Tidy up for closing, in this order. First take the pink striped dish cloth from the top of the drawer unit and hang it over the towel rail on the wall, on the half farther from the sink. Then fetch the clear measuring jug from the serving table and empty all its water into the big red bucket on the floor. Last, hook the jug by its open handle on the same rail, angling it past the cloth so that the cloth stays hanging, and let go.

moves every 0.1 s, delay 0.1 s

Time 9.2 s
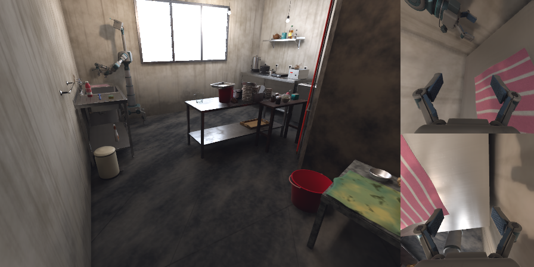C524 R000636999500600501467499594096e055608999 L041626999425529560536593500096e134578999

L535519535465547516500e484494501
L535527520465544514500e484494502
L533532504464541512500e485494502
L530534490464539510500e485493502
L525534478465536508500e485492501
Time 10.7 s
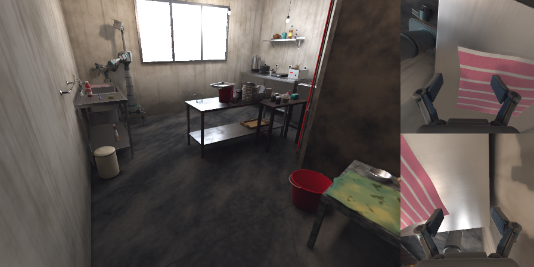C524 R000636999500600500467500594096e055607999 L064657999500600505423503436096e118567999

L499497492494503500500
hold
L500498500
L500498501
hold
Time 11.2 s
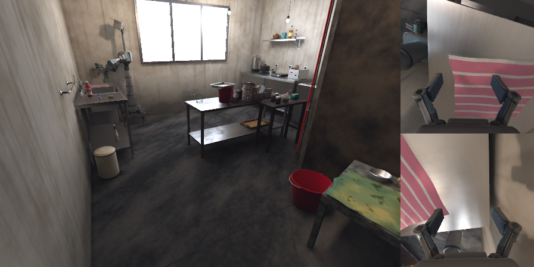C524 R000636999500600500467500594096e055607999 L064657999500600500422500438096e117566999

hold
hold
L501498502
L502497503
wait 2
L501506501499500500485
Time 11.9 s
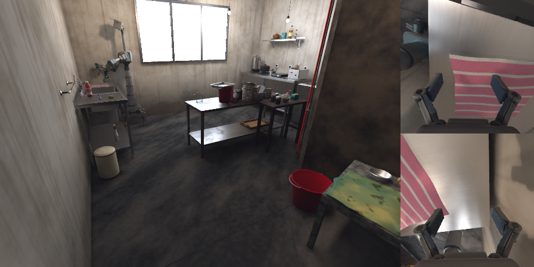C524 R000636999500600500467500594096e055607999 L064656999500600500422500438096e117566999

L502515501499500500468
L502521501
L502522501500500500476
L502519501
L501514501
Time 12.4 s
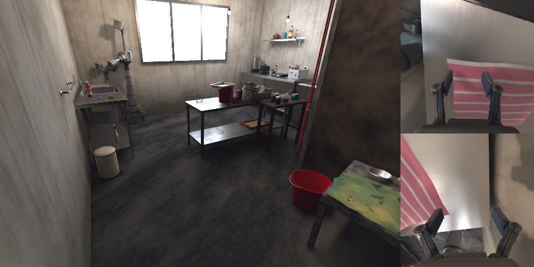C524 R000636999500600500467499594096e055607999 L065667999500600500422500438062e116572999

L501512501
L500510501
L501505501
L501502500
hold
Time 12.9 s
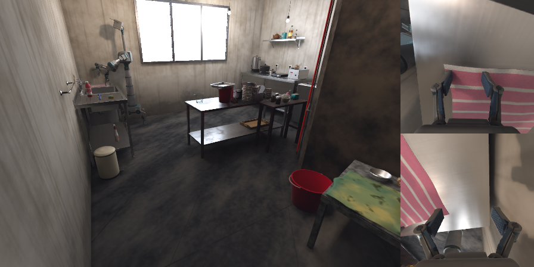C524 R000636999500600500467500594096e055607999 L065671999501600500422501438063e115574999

hold
L501501500499500501490
L501499500499500501490
L501499500499500500490
L500500500499500500490
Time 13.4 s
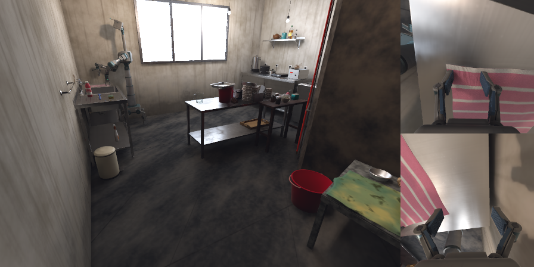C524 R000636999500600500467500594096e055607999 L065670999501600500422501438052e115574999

L501500500500500501490
L501500500500500501490
L501501500499499500490
L501501500499499500490
L501501500499500501490
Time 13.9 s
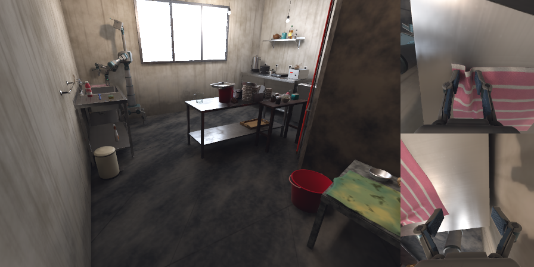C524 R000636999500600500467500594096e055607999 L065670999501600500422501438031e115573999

L501502500499500501490
L501502500500500500490
hold
hold
hold
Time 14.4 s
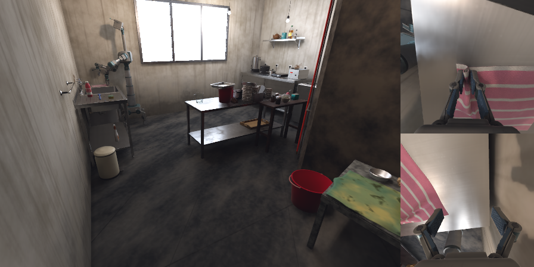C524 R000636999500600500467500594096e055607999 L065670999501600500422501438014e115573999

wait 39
L501502500499500501493
L501502500499500501493
L501502500500500500493
hold
L501502500499499500495
hold
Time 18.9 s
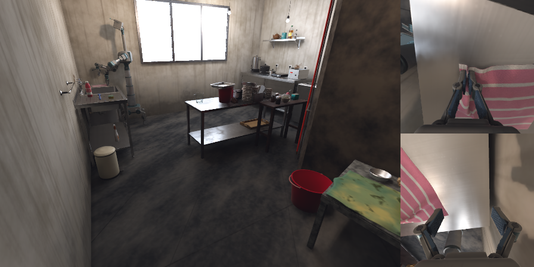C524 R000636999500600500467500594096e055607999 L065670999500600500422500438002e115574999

L502501500500500500500
hold
hold
hold
L501491502
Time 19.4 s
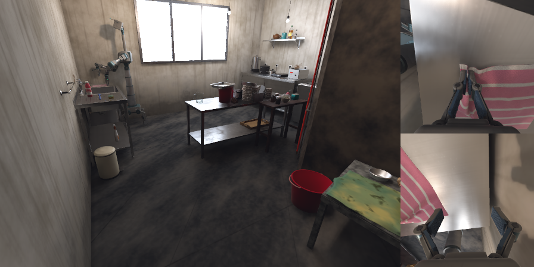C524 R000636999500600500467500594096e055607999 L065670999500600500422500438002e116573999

L500478503
L497463505
L497453506e497477494
L497448507
L496445508499502500500
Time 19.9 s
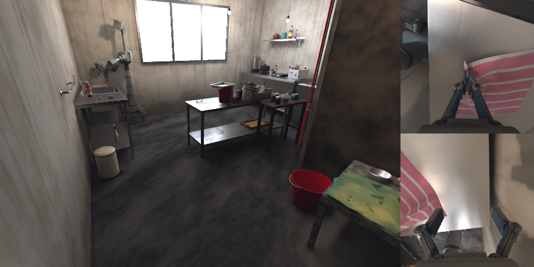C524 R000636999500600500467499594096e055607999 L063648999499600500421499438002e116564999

L495444508498505500500
L494444508497507500500
L493446509495511500500
L492448509494515501500e485474504
L492452508493517501500e485475505
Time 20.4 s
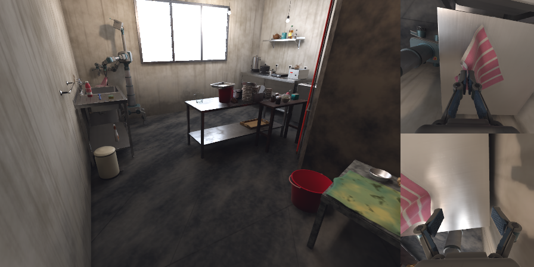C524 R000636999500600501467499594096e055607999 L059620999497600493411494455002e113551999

L492457508493517501500e485476506
L492460508493517501500
L492461507493518501500
L492460507493518502500
L492461507493518502500
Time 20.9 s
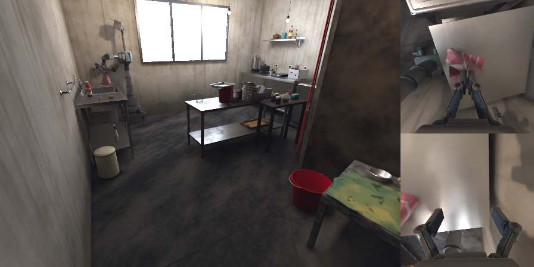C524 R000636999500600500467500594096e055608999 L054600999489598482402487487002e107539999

L492461507493517502500
L492461508493517501500
L492460508493518501500
L492460507493518502500
L492461507493517502500
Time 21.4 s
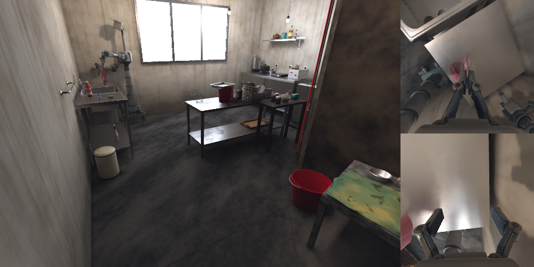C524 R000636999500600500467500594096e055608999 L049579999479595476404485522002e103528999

L492461508493517502500e496477508
L492461508493517502500
L492460508493518502500
L493461507493518502500
L493461507493517502500
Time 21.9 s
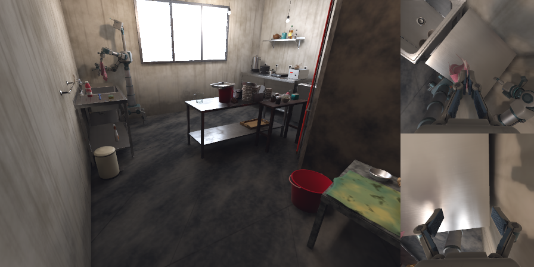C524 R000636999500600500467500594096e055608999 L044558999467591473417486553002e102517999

L492461507493517502500
L492460508493518502500
L492460508493518502500
L492460508493517502500
L493461508493517502500
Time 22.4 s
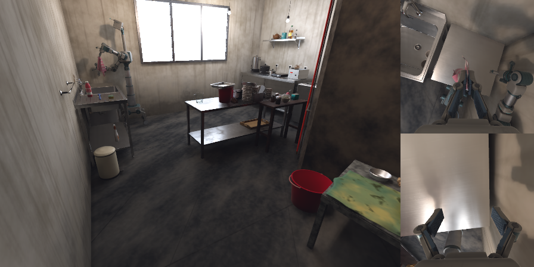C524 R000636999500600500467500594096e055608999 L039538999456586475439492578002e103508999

L493461508493517502500e502485507
L493462507493517502500e503485507
L493465507494516502500
L495472506495513502500
L496478505496509502500
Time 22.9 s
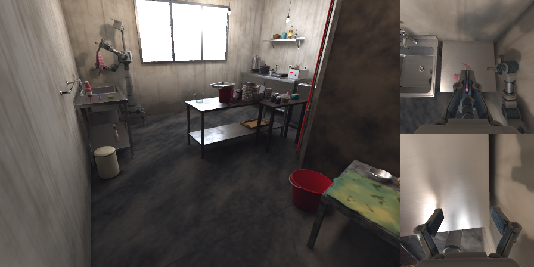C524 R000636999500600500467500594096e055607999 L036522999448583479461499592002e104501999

L498488503497505501500
hold
hold
hold
hold
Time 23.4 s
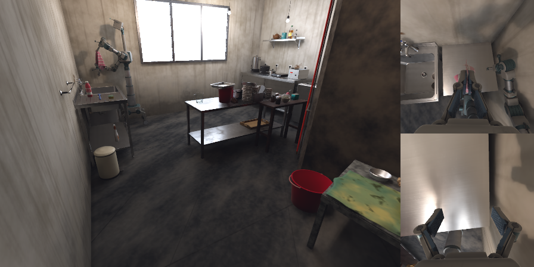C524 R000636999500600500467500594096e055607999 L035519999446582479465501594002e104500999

hold
L502499500
hold
hold
hold
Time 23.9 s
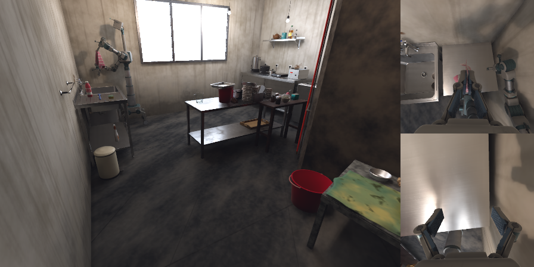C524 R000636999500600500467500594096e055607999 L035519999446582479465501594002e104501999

hold
hold
hold
hold
hold
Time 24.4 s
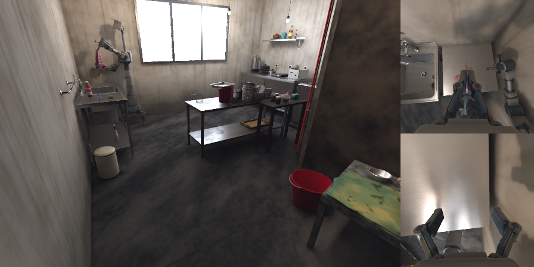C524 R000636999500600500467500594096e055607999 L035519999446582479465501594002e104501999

hold
hold
hold
hold
B497504501
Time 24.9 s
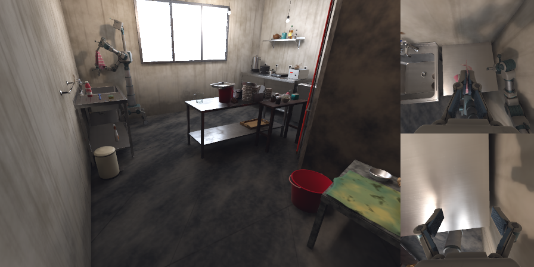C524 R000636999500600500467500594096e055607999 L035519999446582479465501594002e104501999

B492513502
B485523504
B479533505
B473541507
B468547508
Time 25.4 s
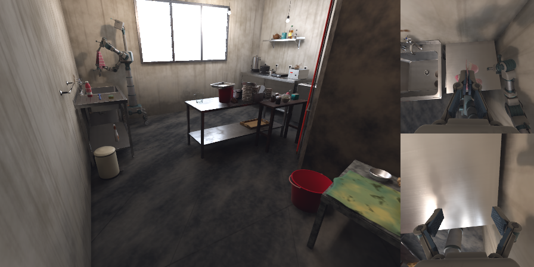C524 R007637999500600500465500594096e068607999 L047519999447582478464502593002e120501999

B465551509
B463554510
B463555510
B463553510
B465550509
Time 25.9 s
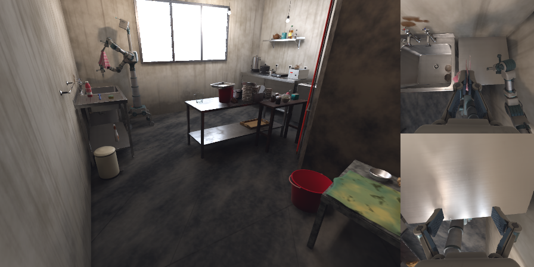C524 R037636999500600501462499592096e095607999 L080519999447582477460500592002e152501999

B468547508
B473541507
B477534507
B483525505
B490516503
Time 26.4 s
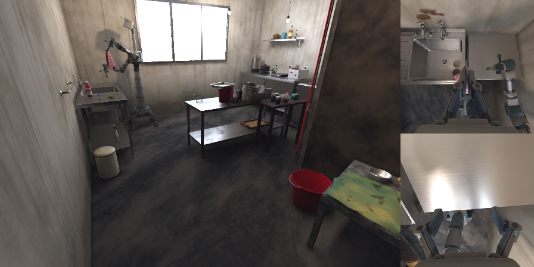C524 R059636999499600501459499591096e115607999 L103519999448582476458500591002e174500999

hold
B499502500
B500504500
B500509500
B501513500
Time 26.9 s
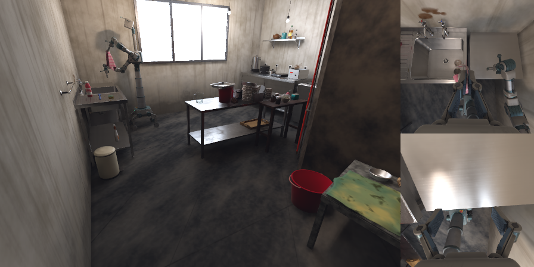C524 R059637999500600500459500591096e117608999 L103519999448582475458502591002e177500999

B500517500
B500521500
B500524500
B500526500
B499528500
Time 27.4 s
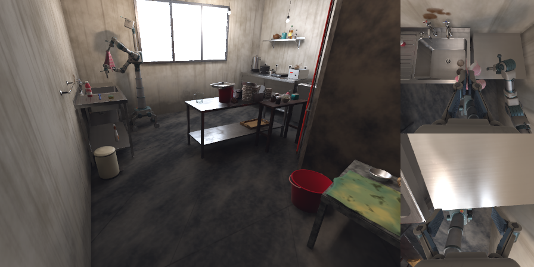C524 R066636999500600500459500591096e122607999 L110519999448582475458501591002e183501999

B499530500
B500534500
B500537501
B500541501
B500544500
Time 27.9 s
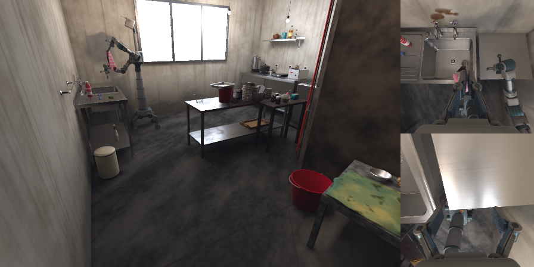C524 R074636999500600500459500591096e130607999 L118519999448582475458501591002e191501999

B500548500
B499550500
B499553501
B500555501
B500557500
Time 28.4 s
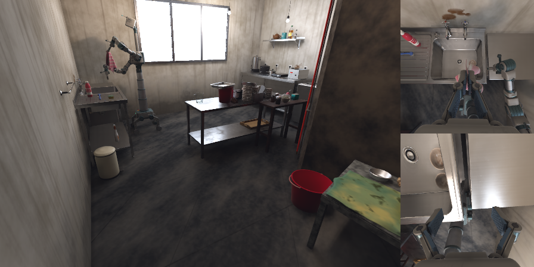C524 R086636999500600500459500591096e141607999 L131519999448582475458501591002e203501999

B500559500
B499561501
B500564501
B500566500
B500568500
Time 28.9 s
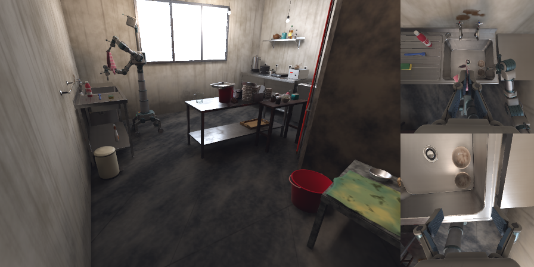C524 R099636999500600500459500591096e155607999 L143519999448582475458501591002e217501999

B499569501
B499571501
B499572501
B500573500
B500574500
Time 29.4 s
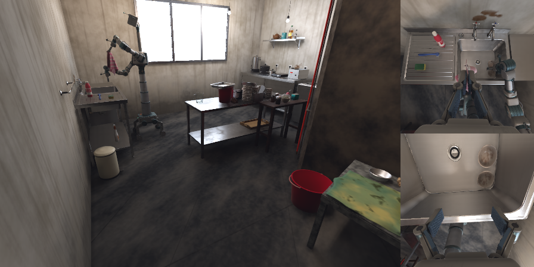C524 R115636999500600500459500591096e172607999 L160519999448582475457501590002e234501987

B499575501
B499576501
B500577501
B500577501
B499578501
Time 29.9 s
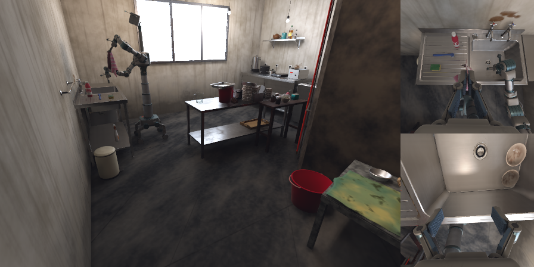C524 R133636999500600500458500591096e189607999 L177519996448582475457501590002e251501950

B499578500
B500578500
B500577501
B499577501
B499577501
